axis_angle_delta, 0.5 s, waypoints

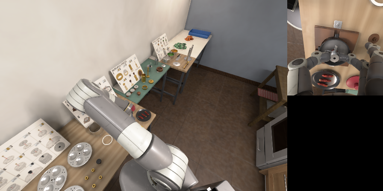R 497 19 51, -1 0 -100, 82 58 -1, 18, tips 0 -23 157, 30 94 176, 0 18 159, -30 94 176. Base. Camera 11 121 975, 61 -30 -74, -44 -90 0

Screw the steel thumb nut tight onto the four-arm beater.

position: 0.2 -0.2 0.0; rotation: 0.00 0.00 -1.00 55.4; gripper: 0.3; thumb: 0.0 0.8 -0.4; index: 0.0 0.0 0.0; middle: 0.0 -1.4 -0.7; ring: 0.0 0.0 0.0
base: 0.0 0.0 0.0
